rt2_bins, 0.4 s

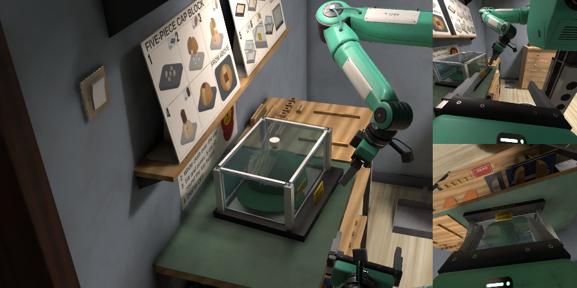R 378 -34 950, 46 -8 -88, 17 98 0, 100. L 300 328 1014, -1 -100 -6, -99 1 -14, 110. Base. Camera 250 1222 1810, 32 -79 -52, -94 -32 -9

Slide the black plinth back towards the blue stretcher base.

0 127 128 130 128 128 128 22 128 128 128 128 128 128 0 128 128 128
